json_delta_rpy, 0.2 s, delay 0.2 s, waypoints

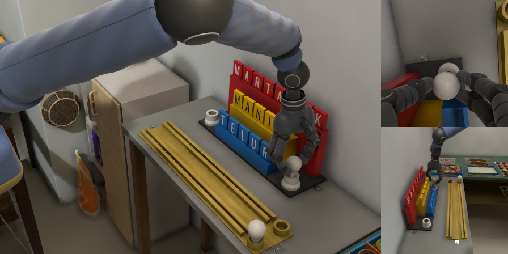R 673 -696 87, 8 -10 -99, -89 44 -12, 33, tips 0 -28 176, 15 28 178, -15 28 178. Camera -242 -1166 841, 61 57 -54, 68 -73 0

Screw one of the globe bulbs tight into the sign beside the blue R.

{"arm": {"position": {"x": -0.6, "y": 0.5, "z": 1.6}, "rotation": {"roll": 0.0, "pitch": 0.1, "yaw": -24.0}, "grip": 0.12, "thumb": {"thumb_x": 0.0, "thumb_y": 12.5, "thumb_z": -4.1}, "index": {"index_x": 0.0, "index_y": -9.1, "index_z": -2.6}, "middle": {"middle_x": 0.0, "middle_y": -7.4, "middle_z": -2.3}}}
